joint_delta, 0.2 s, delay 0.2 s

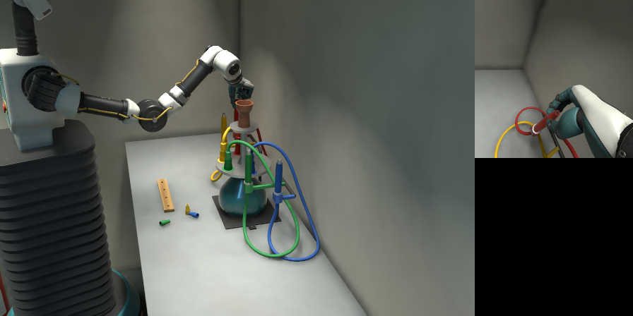R joints 66 6 69 28 -97 -16, 677 -204 317, 0 16 -99, 90 43 7, 7, tips 15 34 124, 24 55 124, 6 58 125, -10 43 55, -22 42 50. Torso joints 330. Base. Camera -168 -1667 922, 45 78 -44, 87 -50 1

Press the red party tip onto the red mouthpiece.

R492500491500509494493t504527488i497488495m500485492r500500500l500500500 B500500500
